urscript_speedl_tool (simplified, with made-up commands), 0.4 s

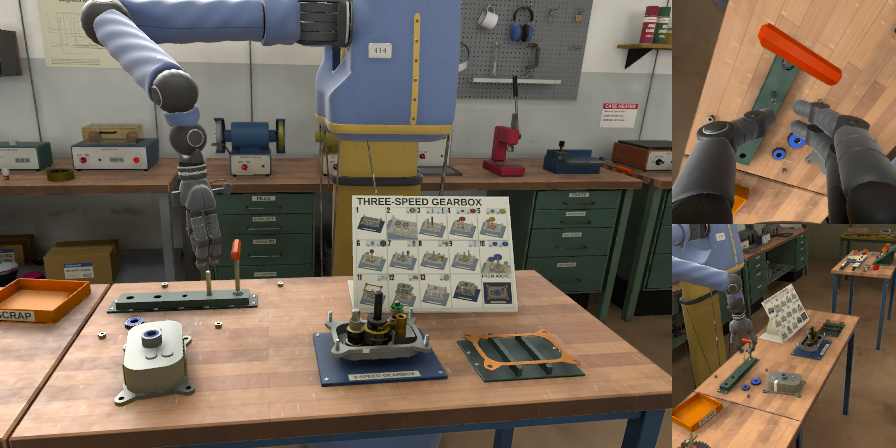R -287 422 1053, 8 100 -5, 53 -9 -85, 19, tips 0 -22 177, 15 20 178, -15 20 178. Base. Camera 552, 1 31 95, 100 -2 0

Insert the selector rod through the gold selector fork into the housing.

speedl(in_tool([0.004, -0.029, 0.031, 0.00, 0.00, 0.00]), a=5)
rq_move(223)
set_thumb([0.000, 0.000, 0.000])
set_index([0.000, 0.000, 0.000])
set_middle([0.000, 0.000, 0.000])
set_base([0.000, 0.000, 0.000])
